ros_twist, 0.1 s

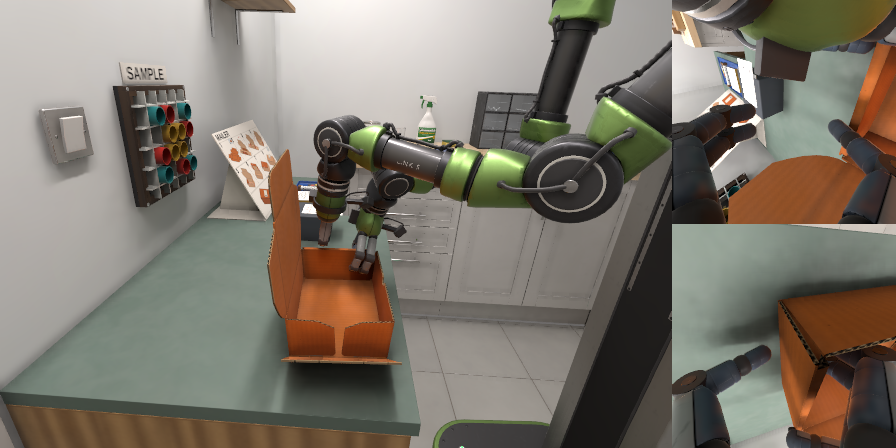R 496 -131 843, 25 26 -93, -8 96 25, 25, tips 0 -21 129, 12 21 130, -12 21 130. L 564 -176 949, 8 -76 -65, 11 65 -75, 76, tips 0 57 138, 12 -37 136, -12 -36 136. Base. Camera 547 569 1240, -1 -93 -38, -100 -1 3

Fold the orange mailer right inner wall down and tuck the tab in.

right_twist: {linear: {x: -0.004, y: 0.002, z: 0.003}, angular: {x: 0.00, y: 0.00, z: 0.00}}
right_gripper: {position: 0.025}
right_thumb: {thumb_x: 0.000, thumb_y: 0.000, thumb_z: 0.000}
right_index: {index_x: 0.000, index_y: 0.000, index_z: 0.000}
right_middle: {middle_x: 0.000, middle_y: 0.000, middle_z: 0.000}
left_twist: {linear: {x: -0.006, y: 0.002, z: 0.006}, angular: {x: 0.00, y: 0.00, z: 0.00}}
left_gripper: {position: 0.067}
left_thumb: {thumb_x: 0.000, thumb_y: -0.085, thumb_z: -0.010}
left_index: {index_x: 0.000, index_y: 0.000, index_z: 0.000}
left_middle: {middle_x: 0.000, middle_y: 0.000, middle_z: 0.000}
cmd_vel: {linear: {x: 0.000, y: 0.000}, angular: {z: 0.00}}
